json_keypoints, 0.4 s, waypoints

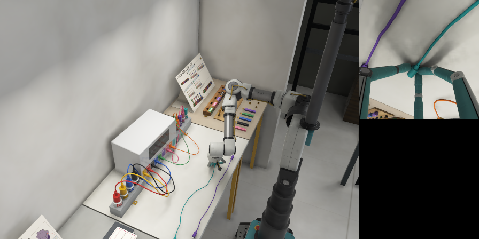R 439 -47 864, 19 -47 -86, 97 24 8, 10, tips 0 -24 200, 5 2 200, -5 2 201. Base. Camera -20 1346 2341, 35 -71 -62, -90 -44 0
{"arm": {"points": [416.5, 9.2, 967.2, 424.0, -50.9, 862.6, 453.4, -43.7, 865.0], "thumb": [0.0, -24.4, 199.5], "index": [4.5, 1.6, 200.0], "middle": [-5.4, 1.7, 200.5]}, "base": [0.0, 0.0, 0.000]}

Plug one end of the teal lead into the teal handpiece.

{"arm": {"points": [416.6, 7.3, 976.8, 407.1, -55.4, 869.4, 472.4, -40.0, 875.9], "thumb": [0.0, 8.7, 186.9], "index": [-36.0, -21.0, 173.7], "middle": [36.5, -21.1, 173.7]}, "base": [0.0, -0.1, 0.000]}
